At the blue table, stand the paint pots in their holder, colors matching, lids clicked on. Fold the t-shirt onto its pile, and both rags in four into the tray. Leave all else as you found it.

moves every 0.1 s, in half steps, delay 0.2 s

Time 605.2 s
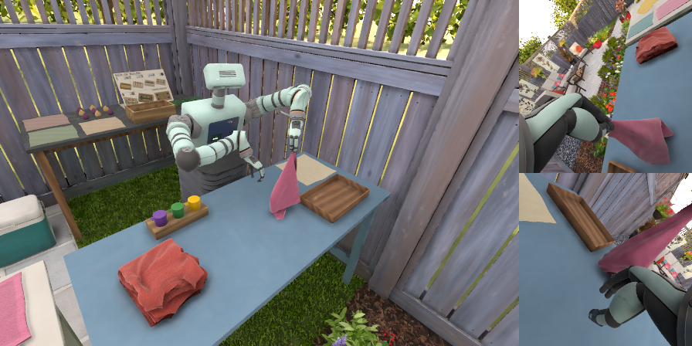C532 R504669508500600500580500440031t513518604i518561605m503561605e436623465 L538617482500600500504500600000t509455600i515460603m502454606e555583577

hold
hold
hold
hold
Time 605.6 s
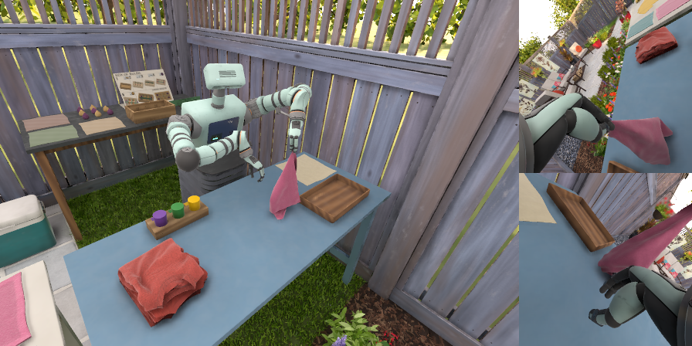C532 R504669508500600500580500440031t513518604i518561605m503561605e436623465 L538617482500600500504500600000t509455600i515460603m502454606e555583577

hold
hold
hold
hold
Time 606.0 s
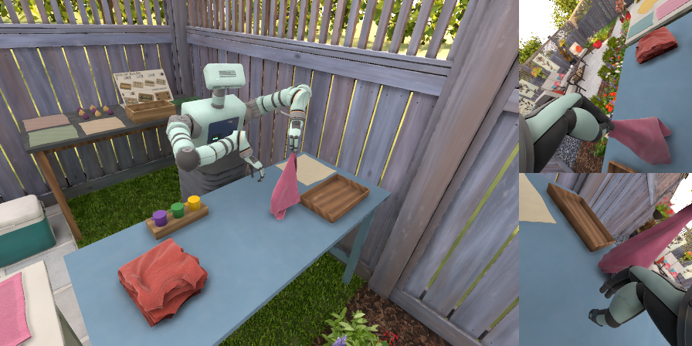C532 R504669508500600500580500440031t513518604i518561605m503561605e436623465 L538617482500600500504500600000t509455600i515460603m502454606e555583577

hold
hold
hold
R497496496500496500500 L497502509
R494494489500490500500 L494506515
